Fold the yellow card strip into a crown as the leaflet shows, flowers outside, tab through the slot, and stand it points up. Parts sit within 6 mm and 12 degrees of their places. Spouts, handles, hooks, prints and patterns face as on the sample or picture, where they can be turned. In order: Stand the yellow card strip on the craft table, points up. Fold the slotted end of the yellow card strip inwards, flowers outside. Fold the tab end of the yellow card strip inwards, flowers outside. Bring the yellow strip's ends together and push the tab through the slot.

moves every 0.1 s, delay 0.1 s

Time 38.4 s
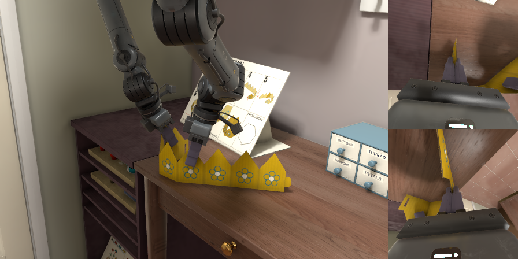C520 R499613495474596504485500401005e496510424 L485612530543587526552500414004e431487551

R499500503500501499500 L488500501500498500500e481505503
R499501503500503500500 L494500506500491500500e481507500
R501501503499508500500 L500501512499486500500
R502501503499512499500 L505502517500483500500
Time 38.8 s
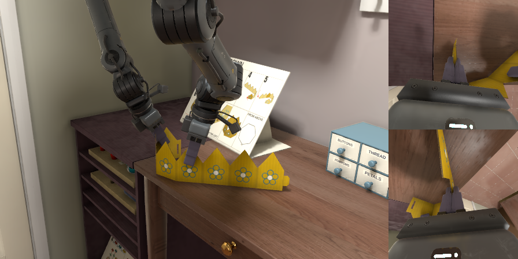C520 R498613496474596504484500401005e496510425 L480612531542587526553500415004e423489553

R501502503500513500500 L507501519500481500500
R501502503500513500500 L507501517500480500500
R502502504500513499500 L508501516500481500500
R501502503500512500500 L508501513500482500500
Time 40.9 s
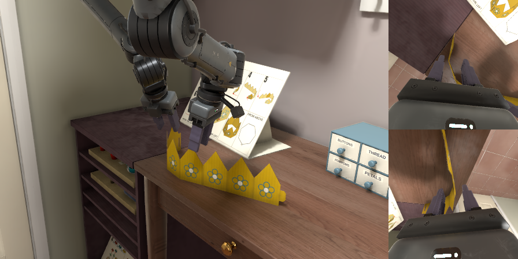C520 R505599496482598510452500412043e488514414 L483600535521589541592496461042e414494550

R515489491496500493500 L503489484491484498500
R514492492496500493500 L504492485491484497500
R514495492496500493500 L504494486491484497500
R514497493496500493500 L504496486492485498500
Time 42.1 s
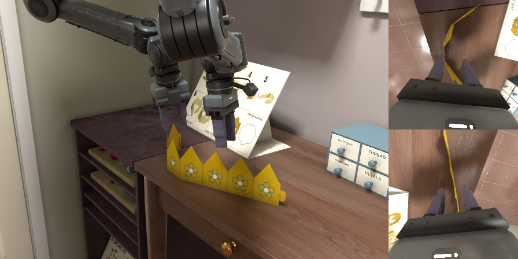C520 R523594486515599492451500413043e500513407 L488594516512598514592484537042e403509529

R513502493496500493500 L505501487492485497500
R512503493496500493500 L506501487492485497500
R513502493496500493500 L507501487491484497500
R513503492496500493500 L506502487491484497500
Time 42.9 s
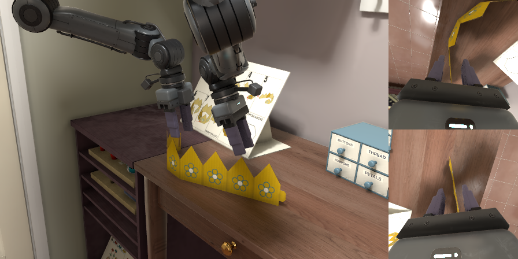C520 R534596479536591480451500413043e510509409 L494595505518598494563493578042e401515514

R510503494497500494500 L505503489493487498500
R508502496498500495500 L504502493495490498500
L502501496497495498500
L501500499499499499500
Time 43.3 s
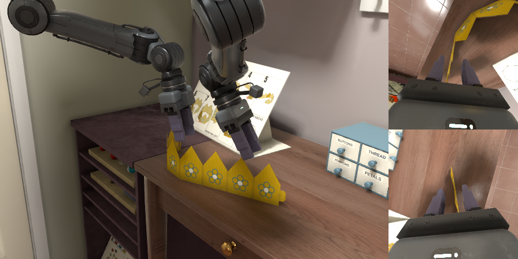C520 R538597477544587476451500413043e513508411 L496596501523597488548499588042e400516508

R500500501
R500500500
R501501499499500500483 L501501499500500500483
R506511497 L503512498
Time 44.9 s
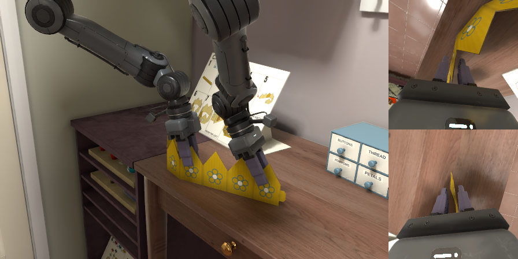C520 R547614473544586475451500413026e512506420 L500614498523597488548500588025e411515508

hold
hold
hold
hold
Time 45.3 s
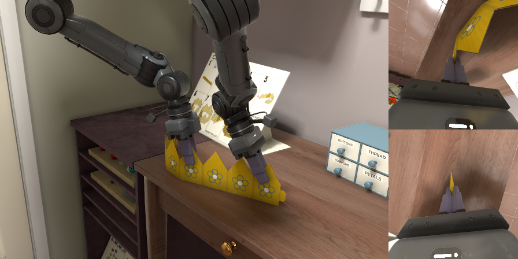C520 R547614473544586475451500413004e512506420 L500614498523597488548500588005e411515508

R500500500500499500500
R501500502500496500500 L500500499500503500500
R502499504500492500500 L499499498500507500500
R502498507500488500500 L498498497500511500500
R502498509500484500500 L498498497500513500500
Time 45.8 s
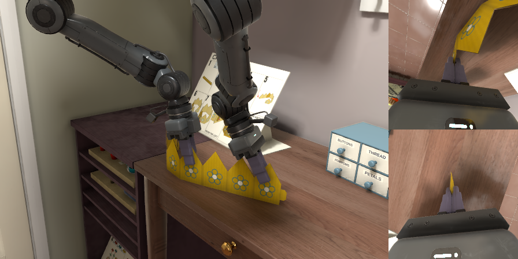C520 R547613473545586478457500410004e513505419 L500614498522597487553500585005e411515509

R501498510500482500500 L499498497500514500500
R500499511500482500500 L498498496500515500500
R499499511500483500500 L498499496500515501500
R498499511500482500500 L498499497500514500500
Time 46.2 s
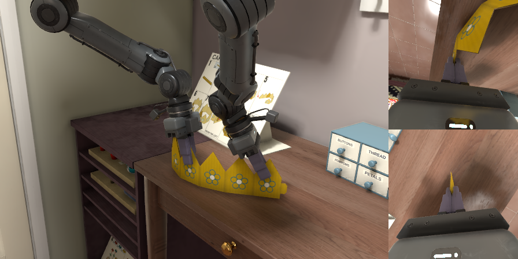C520 R548613478549586490481500402004e517504417 L499613496519597482570500572005e413514512

R497499511500482500500 L498499496500514500500
R495501511500483501500 L498500496500514500500
R495500513500482500500 L499500497500514500500
R494500514500482500500 L499500497500514500500
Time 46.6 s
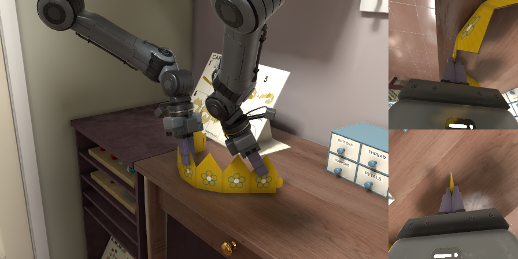C520 R546612483550586504508500400004e521501417 L498613495514597479584500555005e417513514

R493500513500483500500 L498500497500514500500
R491500512500482501500 L498500497500514500500
R490500510500482501500 L499500497500514500500
R490500506500483500500 L499500496500513500500
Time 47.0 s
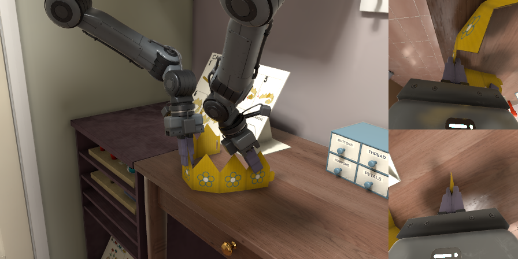C520 R543612489547586518536500407004e525499418 L497613493509597476594500535005e421512516

R489500499500485500500 L499500496500511500500
R488500490500487501500 L498500497500508500500
R488500481500488501500 L499500497500507500500
R488500476500489500500 L500500497500506500500
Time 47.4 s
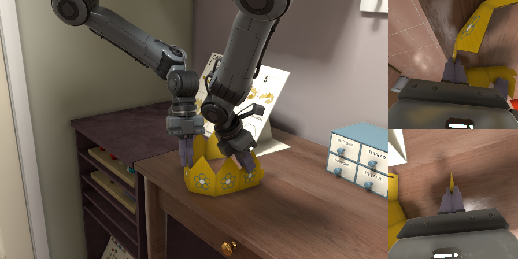C520 R538612488542586528556500417004e529496415 L497613492505597475598500519005e425510517

R490500477500487500500 L500500498500504500500
R494500481500484500500 L500500499500503500500
R495501484500482500500 L501500500
R494500485500483500500 L502500499500501500500
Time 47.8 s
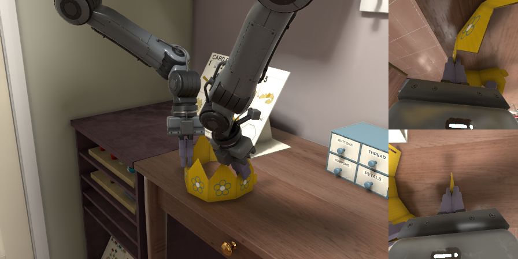C520 R534612479535586536572500431004e535492408 L497613491503597474599500512005e427510517

R494500485500487501500 L501500499500501500500
R496500486500493501500e504499485
R501500491500500500500e498505483 L502500500500498500500
R507501497500507500500 L503500501500495500500
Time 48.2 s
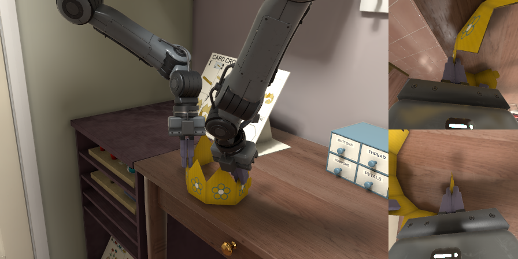C520 R532612472527586542584500446004e539489404 L497613491503597474599500511005e428509517

R516501506500511500500 L506501503500490500500
R522501513500512500500 L508501506500486500500
R523501516500513500500 L508501506500484500500
R522502517500514500500 L508502506500484500500
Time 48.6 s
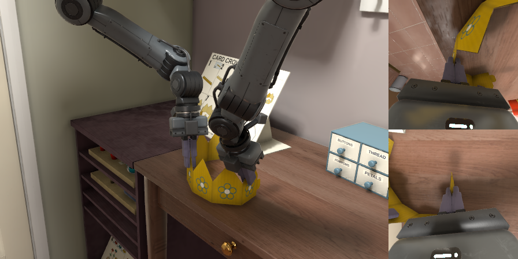C520 R538613474533587538576500435004e537492403 L500613492506597475597500525005e427510516

R521502517500515500500 L508502505500485500500
R520501517500515499500 L508501505500486500500
R515500514500512499500 L506500504500489500500
R508500509500509500500 L503500502500492500538
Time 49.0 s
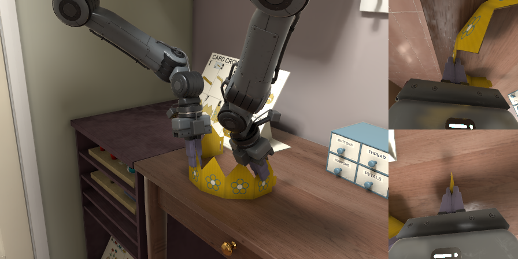C520 R547613481540587530560500420004e533495409 L503614494512597477589500547005e426511514

R504500503500505500500 L502501500
hold
L500500501
hold
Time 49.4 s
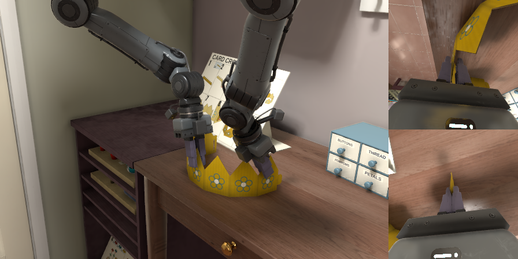C520 R550613484543587526553500415004e530496412 L504614495513597478585500553023e426511513

hold
hold
hold
L498487503
L496473506501500500500
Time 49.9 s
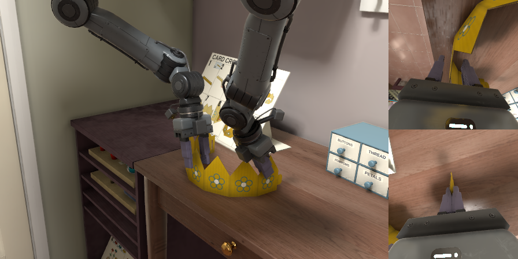C520 R550613484543587526553500415004e530496412 L504614495513597478585500553043e426511513

L494467513503504499500
L494466516505509499500
L496473518508513499500
L498482518509515499500e496497512
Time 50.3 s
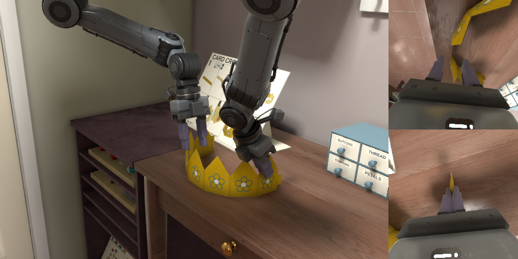C520 R550613484543587526553500415004e531496412 L502600500513597481588497547043e418512518

L498489517510516499500
L498493516510516499500
L499495516509516498500
L499497516509515498500
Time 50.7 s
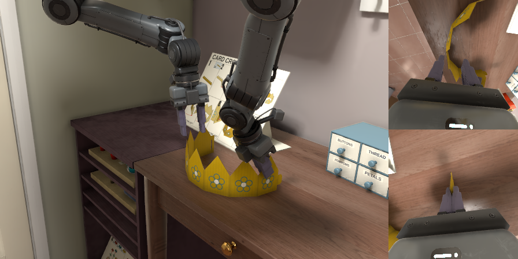C520 R550613484543587526553500415004e531496412 L501594507512599493597490524043e417510524

L499499515510515499500
L500499515510515499500
L501499515510516498500
L499500515509516498500
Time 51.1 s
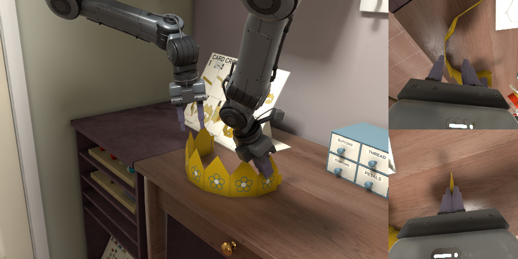C520 R550613484543587526553500415004e531496412 L501593514514599505599486499043e417507531

L499501515509515498500
L500501515510515498500
L500502514510515499500
L500502514509515499500
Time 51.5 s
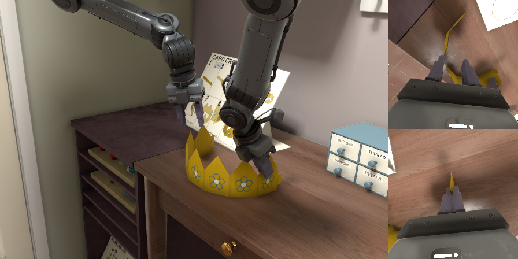C520 R550613484543587526553500415004e531496412 L501594521520597515595485473043e416502539

L501502514509516498500
L501503515510516498500
L500504515510515498500
L500504514509515498500
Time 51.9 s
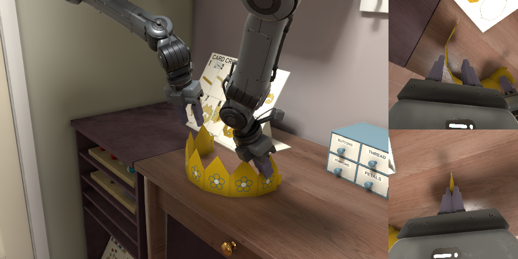C520 R550613484543587526553500415004e531496412 L501595527526593524585489449043e417497545

L500504514509515498500
L501504514510515499500
L501503512508513499500
L501502508506510499500
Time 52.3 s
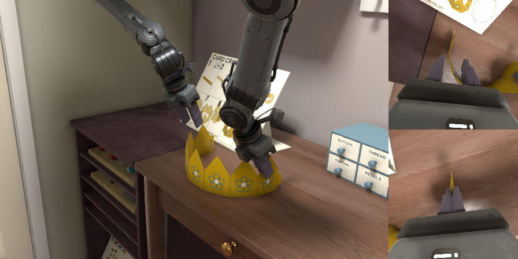C520 R550613484543587526553500415004e531496412 L501597534535589530571496429043e419492550

L500501505
L500501501501501499500
hold
L500500499500500500500
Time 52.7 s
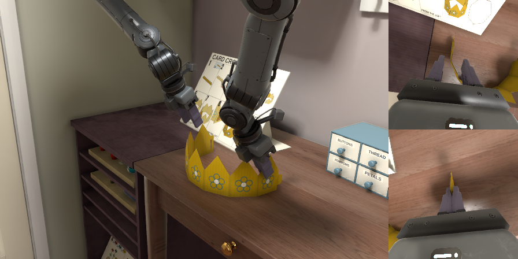C520 R550613484543587526553500415004e531496412 L501597536539586532564500423043e420491552

hold
L501501500500500500483
L503510503500498500500
L507520507500496501500
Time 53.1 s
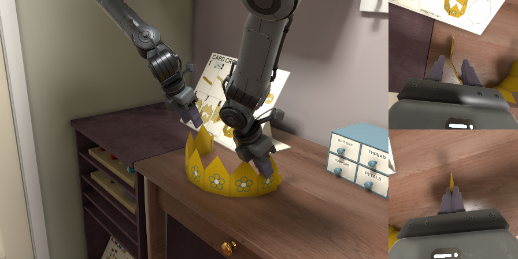C520 R550613484543587526553500415004e531496412 L502598536539586532564500423043e421491552

L511527509
L513530511500499500500
L510525510
L507517507
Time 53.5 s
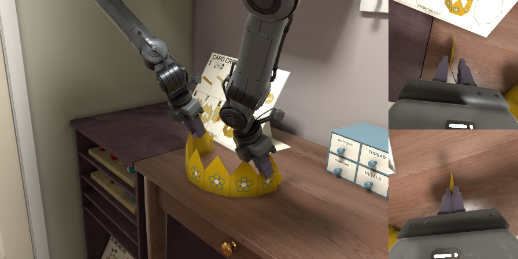C520 R550613484543587526553500415004e531496412 L506609540537587533567500425026e427496544

L503509504
hold
hold
L500500500500500500474
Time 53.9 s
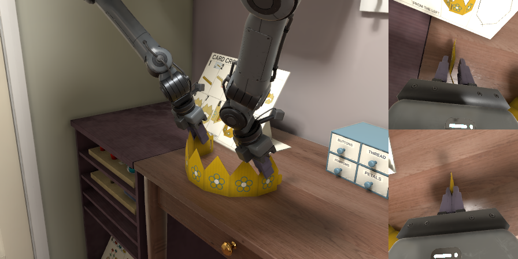C520 R550613484543587526553500415004e531496412 L508614542537587533567500425026e430497539

hold
hold
hold
hold
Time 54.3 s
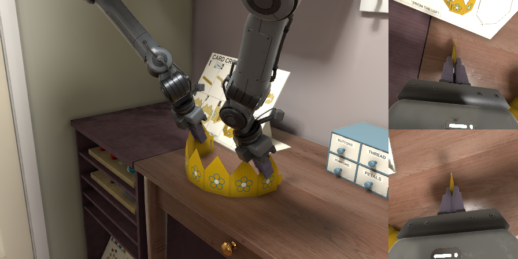C520 R550613484543587526553500415004e531496412 L508614542537587533567500426005e430497539

hold
R500500501500499500500 L500499500500501500500
R499500502500495500500 L501499499500505500500
R497500504500490500500 L503500497500509500500
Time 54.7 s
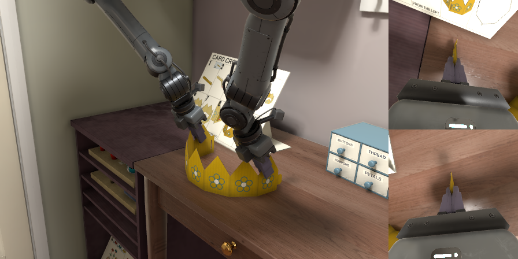C520 R550613484542587527554500416004e531496412 L508613542538587533565500424004e430497540

R495499506500486500500 L504499494500514500500
R493499507500483500500 L505499492500517500500
R492499508500481500500 L506499492500518500500
R492499509500480500500 L506499491500519500500
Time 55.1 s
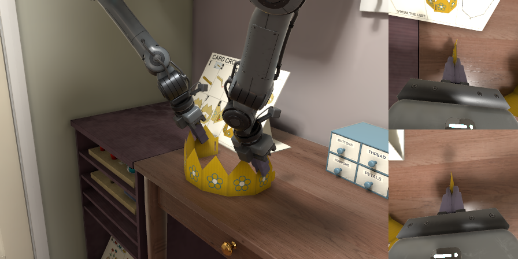C520 R547613487535587536572500430004e533494412 L510613539544587524547500412004e431495542

R492499509500481500500 L505499491500519500500
R491499509500481500500 L505499492500518500500
R491499509500481501500 L506499491500518500500
R491499509500481501500 L506499489499519500500
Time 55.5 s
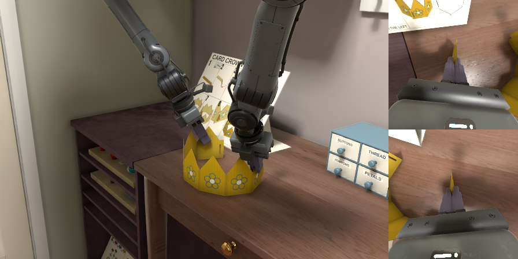C520 R543613491523586545589499455004e535491414 L512613535549587511520500402004e433493544

R490499510500481500500 L506499488499519500500
R490500510500481500500 L506499489500518500500
R489500510500481500500 L507500488500518500500
R489500511500481500500e496500510 L507500487500518500500
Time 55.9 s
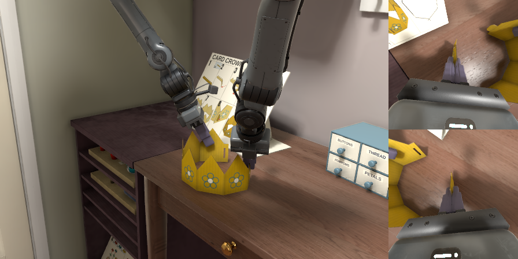C520 R539613495509586549598500483004e536489418 L515613530549587496492500400004e437491544

R488500513500481500500e494501512 L508500485500518500500
R486501513500482500500e493501515 L508500485500517500500
R488501512500485500500e493501514 L507500486500514500500
R491501509500489500500e493502510 L506500490500510500500
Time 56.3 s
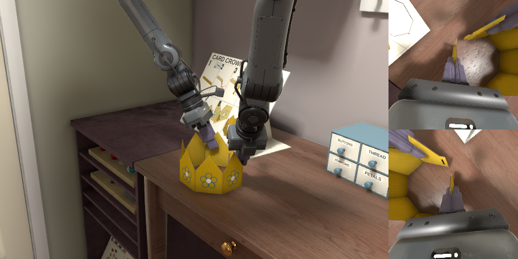C520 R533613501495586550599499511004e534489423 L518613524547587483466500406004e442490540

R494501505499494500500e495502505 L503500495499505500500
Re498501502 L501500498
hold
hold
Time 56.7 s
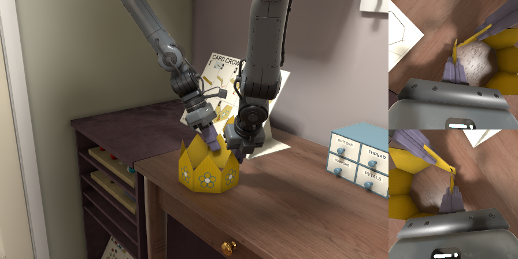C520 R531613503491586549598500519004e532490426 L519613522545587479459499409004e445490538

R502501500500502500500
R502501501500504500500
hold
hold
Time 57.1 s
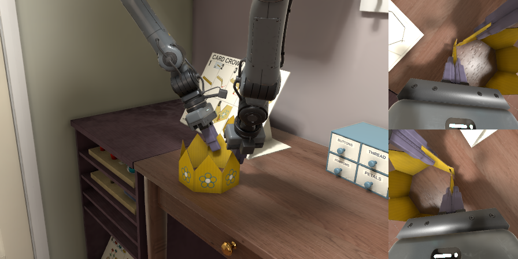C520 R532613503493586550599500515004e532490426 L519613522545587479459499409004e445490538

hold
R499500501
R498500502
R499500504
R500501504
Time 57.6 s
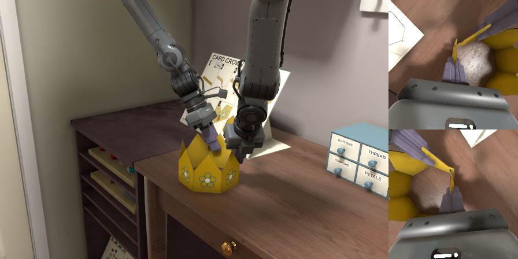C520 R531613503493586550599500515004e532490426 L519613521545587479460499409004e445490538

R499501503
R498501503
R498500502499498500500
R497500501499496500500
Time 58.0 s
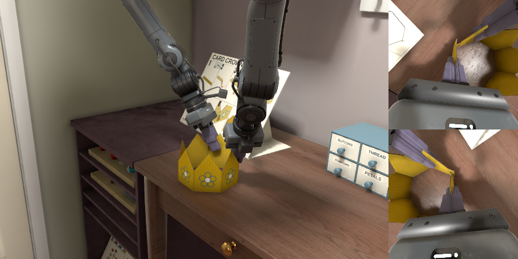C520 R531613505493586550599500515004e530490427 L519613522545587479460499409004e445490538

R498500500500495500500
R498501500500496500500
R498501501500496500500
R497501501500497500500
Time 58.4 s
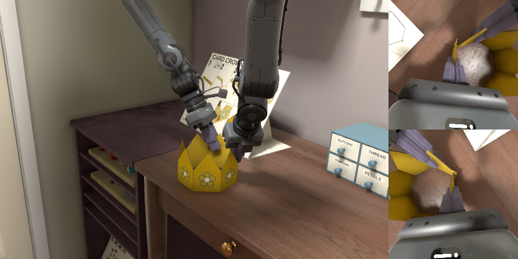C520 R530613505490586549598500521004e530490428 L519613521545587479459499409004e445490538

R498500501499498500500
hold
hold
hold
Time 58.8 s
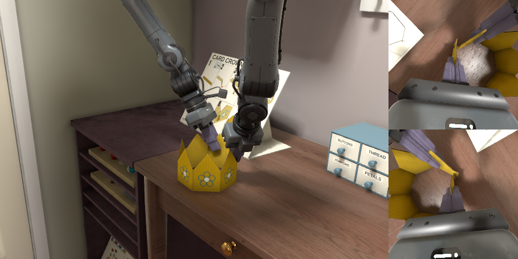C520 R530613505488586549597500524004e530490429 L519613522545587479460499409004e445490538

R498501499
R497501500
R499501502
R501500504
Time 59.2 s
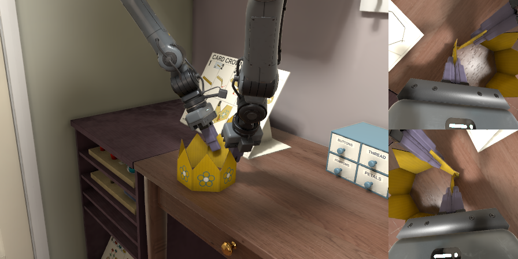C520 R529613505488586549597500524004e530490429 L519613522545587479459499409004e445490538

R503500504500499500500
R506500504500497500500
R506502503500496500500 L500501500
R506503502500496500500 L500502500
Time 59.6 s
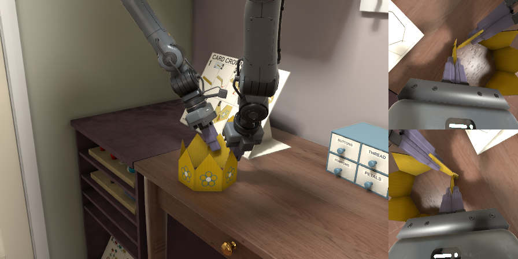C520 R530613507487586549597500526004e528490431 L520613522545587480460499409004e445490538

R503502501
hold
L500500500
hold
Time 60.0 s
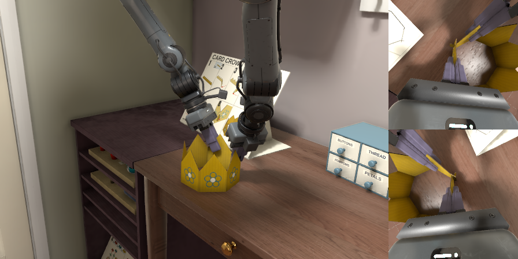C520 R532613508485586548596500529004e526491432 L520613521545587479460499409004e445490537

R500501500500500500524 L499500500500500499524
hold
L500500500500500500500
hold
hold
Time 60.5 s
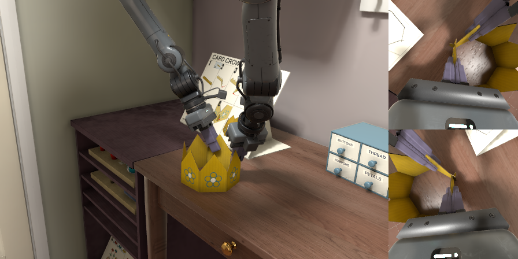C520 R532613508485586548596500529005e526491433 L519613521546587480460500409010e445490537

hold
R500497499 L499498501
R502487494 L494488503
R505475488500500500540 L488475506500500500540
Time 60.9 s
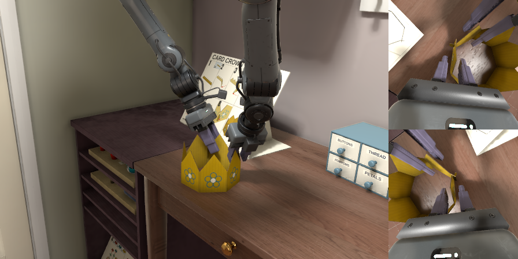C520 R532613507485586548596500530028e527491432 L519613522546587480460500409028e445490538

R507462484500500500540 L485462508500500500540
R506454481500499500540 L482454507500500500540
R505458483500499500540 L485458506500500500540e478471534
R503468488500500500540 L489468504499501500540e480481523
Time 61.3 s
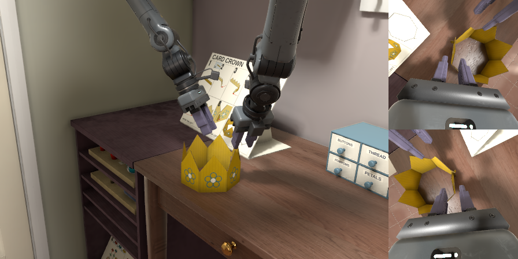C520 R534598501486586548595499530038e544477421 L513598525546587480460500408028e438477555

R501483493499500501540 L494482502499501500540
R500495498500500501527 L498495501500500500540
L500500499500500500530
hold
